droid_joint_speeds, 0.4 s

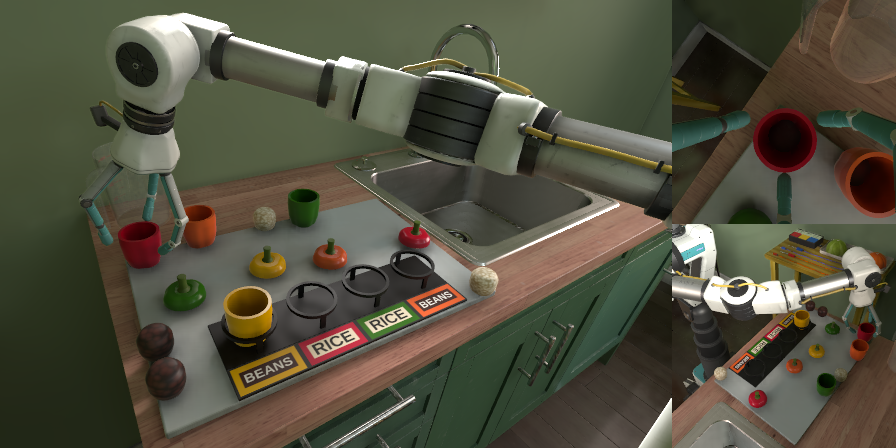R joints 92 -17 -74 37 -109 81 -46, 661 296 72, 25 19 -95, 16 -97 -15, 75, tips 0 -45 200, 38 21 199, -38 22 200. Torso joints 323. Camera 54 297 444, 73 -43 -53, -48 -88 6

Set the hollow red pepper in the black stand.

[0.00, 0.00, 0.00, 0.00, 0.00, 0.00, 0.00, 0.62, 0.000, 0.012, 0.000, -0.011, -0.005, 0.000, 0.010, -0.008, 0.000, 0.000]
